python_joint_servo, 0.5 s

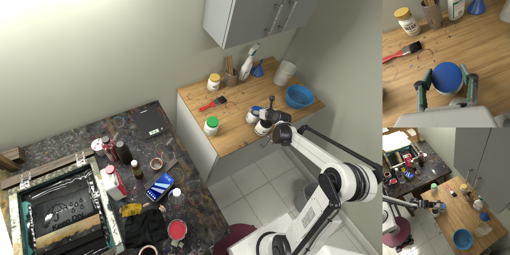R joints 30 23 130 18 44 156, 727 -335 99, 73 -17 -66, -22 -97 0, 68. Torso joints 228. Base. Camera 242 457 1101, 45 -30 -84, -45 -89 7
arm.servo_j([0.516, 0.400, 2.264, 0.313, 0.763, 2.715])
arm.gripper.move(0.068)
torso.move(0.228)
base.move(0.000, 0.000, 0.000)

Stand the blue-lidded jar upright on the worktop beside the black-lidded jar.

arm.gripper.move(0.111)
